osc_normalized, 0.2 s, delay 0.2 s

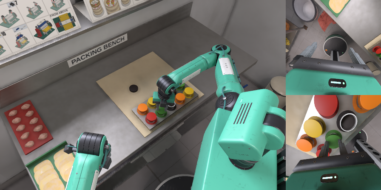R 371 -332 72, 1 0 -100, -96 -26 -1, 32. L 481 136 261, 0 0 -100, 0 -100 0, 110. Base. Camera 261 348 1083, 19 -57 -80, -94 -35 3

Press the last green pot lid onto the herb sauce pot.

[0.111, -0.060, 0.164, 0.001, 0.010, 0.000, 0.03, 0.005, -0.004, -0.002, 0.000, 0.000, 0.000, -1.00, 0.000, 0.000, 0.000]
